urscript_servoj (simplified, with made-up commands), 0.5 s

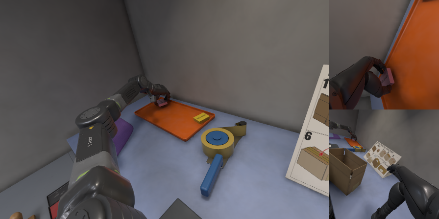R joints 50 72 17 93 124 -103 -17, 385 -400 1039, 0 42 -91, 61 72 33, 96, tips 14 -27 114, 21 121 114, 4 121 116, -13 122 112, -28 116 93. L joints 126 90 -111 47 102 -46 -55, 419 848 839, 5 44 -89, -100 -2 -7, 43, tips 15 -17 124, 24 -75 125, 6 -74 125, -10 -41 57, -22 -41 52. Torso joints 140. Base. Head 64 24. Camera 153 84 1239, 29 82 -49, 88 -44 -21
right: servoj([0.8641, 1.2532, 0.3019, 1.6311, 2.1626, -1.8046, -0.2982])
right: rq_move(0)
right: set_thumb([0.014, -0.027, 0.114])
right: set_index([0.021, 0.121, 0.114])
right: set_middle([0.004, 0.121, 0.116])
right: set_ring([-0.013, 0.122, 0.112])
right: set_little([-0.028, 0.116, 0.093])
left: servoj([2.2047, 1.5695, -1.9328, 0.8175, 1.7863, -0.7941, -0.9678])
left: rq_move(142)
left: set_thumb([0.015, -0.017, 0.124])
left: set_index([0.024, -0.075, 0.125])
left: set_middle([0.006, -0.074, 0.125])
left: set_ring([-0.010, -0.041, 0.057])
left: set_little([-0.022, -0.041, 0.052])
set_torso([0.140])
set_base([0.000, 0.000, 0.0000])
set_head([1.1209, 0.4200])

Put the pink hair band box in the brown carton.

right: set_thumb([0.015, -0.027, 0.114])
right: set_ring([-0.013, 0.121, 0.112])
right: set_little([-0.029, 0.117, 0.091])
left: servoj([2.3881, 1.7185, -1.8803, 1.1309, 1.4478, -0.9471, -0.7279])
left: rq_move(181)
left: set_thumb([0.017, -0.042, 0.118])
left: set_index([0.023, -0.061, 0.122])
left: set_middle([0.005, -0.062, 0.122])
left: set_ring([-0.010, -0.043, 0.056])
left: set_little([-0.021, -0.042, 0.051])
set_base([0.000, 0.000, -0.0003])
